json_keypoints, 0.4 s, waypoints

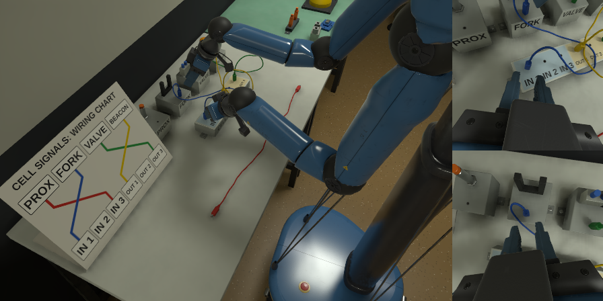R 665 -111 137, 48 13 -87, 28 -96 1, 26. L 538 -14 113, 58 -39 -72, -57 -82 -1, 26. Base. Camera 182 736 886, 25 -60 -76, -93 -37 -1
{"right": {"points": [607.9, -126.5, 241.3, 659.0, -88.9, 136.9, 671.7, -133.0, 137.4]}, "left": {"points": [468.2, 33.0, 199.4, 524.5, -33.0, 113.3, 550.5, 4.9, 113.6]}, "base": [0.0, 0.0, 0.000]}

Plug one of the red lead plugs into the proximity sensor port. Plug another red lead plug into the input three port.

{"right": {"points": [577.5, -144.9, 272.5, 611.1, -116.7, 158.2, 629.8, -161.6, 163.1]}, "left": {"points": [449.5, 74.9, 222.6, 491.3, 22.0, 120.3, 522.8, 59.0, 125.7]}, "base": [0.2, 0.0, 0.000]}
